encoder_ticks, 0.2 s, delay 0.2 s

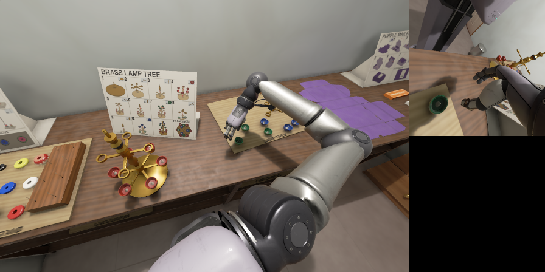R joints 125 92 61 105 -53 -96 -89, 341 -315 114, 0 0 -100, -28 96 0, 50, tips 13 8 104, 20 70 106, 5 71 106, -8 34 55. Torso joints 693. Base. Head -31 54. Camera 113 -40 556, 51 -30 -81, -51 -86 0
3466,3097,2740,3237,1450,951,1031,50,13,8,104,20,70,106,5,71,106,-8,34,55,693,0,0,2048,1697,2662

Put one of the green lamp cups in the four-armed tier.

3422,3091,2685,3152,1409,925,834,50,12,8,104,20,71,106,5,71,106,-8,34,54,693,0,0,2048,1698,2661
